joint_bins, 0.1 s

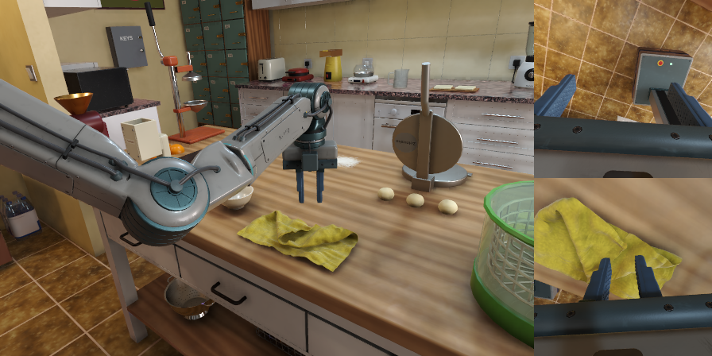R joints 27 46 71 41 -103 -31, 562 -634 93, 0 0 -100, 29 -96 0, 28. L joints -19 143 123 129 -47 26, 450 378 336, 0 0 -100, 0 -100 0, 110. Torso joints 858. Camera -95 -826 427, 84 38 -38, 38 -92 -6

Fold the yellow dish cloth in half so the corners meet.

127 127 126 127 132 125 65 128 128 128 128 128 128 255 128
